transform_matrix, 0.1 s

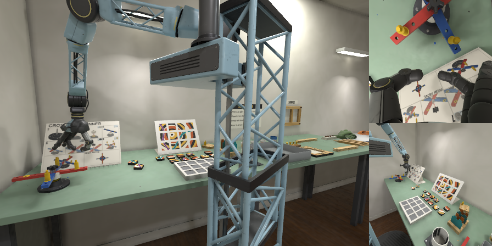R 713 361 130, 4 4 -100, 81 58 5, 32, tips 0 -29 158, 30 121 160, 0 27 160, -30 124 157. Base. Camera -341 553 392, 72 -68 -12, -69 -73 0
matrix: -0.583 0.812 0.036 0.713 0.813 0.582 0.038 0.361 0.010 0.051 -0.999 0.130; gripper: 0.032; thumb: 0.000 -0.029 0.158; index: 0.030 0.121 0.160; middle: 0.000 0.027 0.160; ring: -0.030 0.124 0.157
base: 0.000 0.000 0.000

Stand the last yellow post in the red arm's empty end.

matrix: -0.671 0.741 0.023 0.701 0.741 0.670 0.035 0.292 0.011 0.041 -0.999 0.129; index: 0.030 0.125 0.156; ring: -0.030 0.124 0.158
